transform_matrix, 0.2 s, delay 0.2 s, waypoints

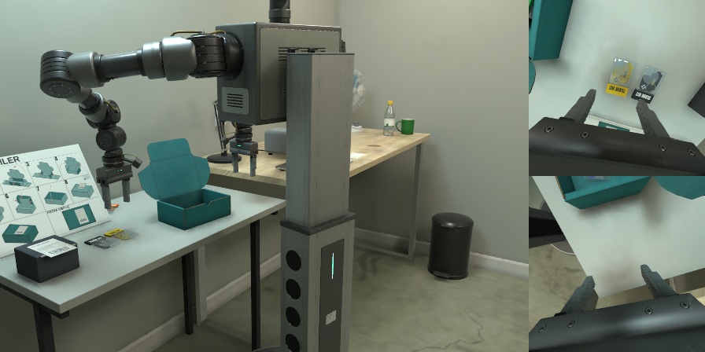R 388 -139 131, 0 0 -100, 99 10 0, 82. L 411 380 113, -1 -1 -100, -33 94 -1, 72. Base. Camera -986 1016 568, 71 -66 -25, -68 -74 0
right matrix: -0.104 0.995 0.001 0.388 0.995 0.104 -0.002 -0.139 -0.002 0.001 -1.000 0.131; gripper: 0.082
left matrix: -0.942 -0.335 -0.006 0.411 -0.335 0.942 -0.008 0.380 0.008 -0.006 -1.000 0.113; gripper: 0.072
base: 0.000 0.000 0.000

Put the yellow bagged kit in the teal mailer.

right matrix: -0.102 0.995 0.000 0.388 0.995 0.102 -0.008 -0.139 -0.007 -0.001 -1.000 0.131
left matrix: -0.949 -0.315 -0.001 0.415 -0.315 0.949 -0.002 0.388 0.002 -0.002 -1.000 0.094
